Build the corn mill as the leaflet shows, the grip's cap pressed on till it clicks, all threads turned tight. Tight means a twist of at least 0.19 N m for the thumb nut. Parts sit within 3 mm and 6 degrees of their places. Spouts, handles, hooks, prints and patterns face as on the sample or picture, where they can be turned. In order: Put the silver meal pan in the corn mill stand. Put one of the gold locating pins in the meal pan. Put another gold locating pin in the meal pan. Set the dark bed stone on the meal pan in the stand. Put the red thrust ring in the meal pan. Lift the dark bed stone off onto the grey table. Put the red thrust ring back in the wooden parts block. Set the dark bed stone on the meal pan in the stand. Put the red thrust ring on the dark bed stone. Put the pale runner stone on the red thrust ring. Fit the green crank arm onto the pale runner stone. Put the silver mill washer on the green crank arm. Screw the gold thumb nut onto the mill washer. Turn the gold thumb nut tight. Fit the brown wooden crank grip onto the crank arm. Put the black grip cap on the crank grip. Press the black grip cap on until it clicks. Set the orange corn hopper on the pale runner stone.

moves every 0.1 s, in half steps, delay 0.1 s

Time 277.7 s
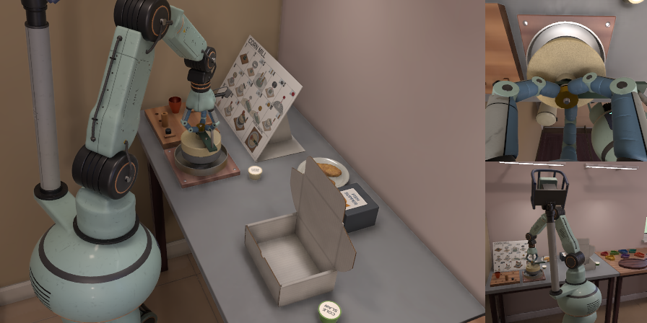C536 R473732606499600499484499401021t500483631i517502630m486515631e444614546

R496498500500520500500
Rt501515489i472509482m513469479
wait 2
Rt500508495i483500491m510482490
Rt500499500i499500500m501500500
Rt500498500i501501500m499501500
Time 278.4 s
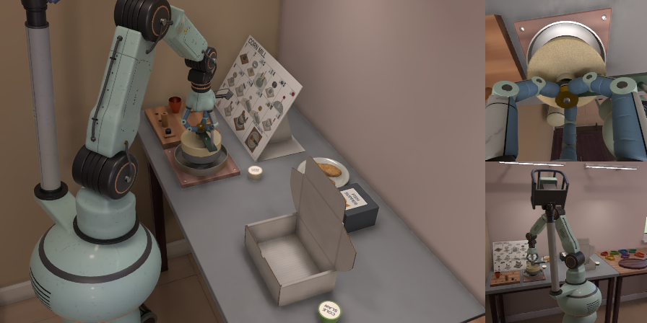C536 R473732606499600499474499403021t500482631i518501630m486515631e445614546

Rt500497500i502504500m496501500
Rt500492501i506507500m491501500
Rt500492501i506511501m489499501
Rt500495501i506511501m493498501
Ri500508501m497497501
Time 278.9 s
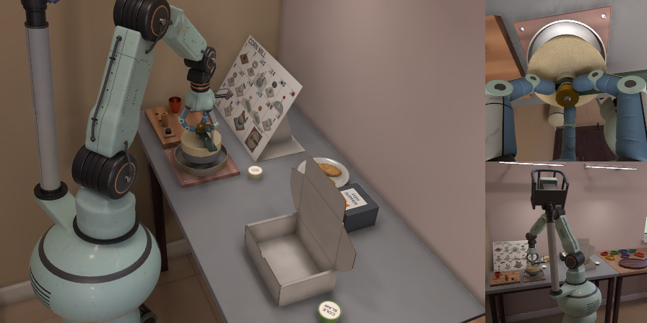C536 R472732606499600499473499404036t500474632i524506631m479517632e444614546

hold
Ri498501500
R500492500
R500480500
R500460500500498500500
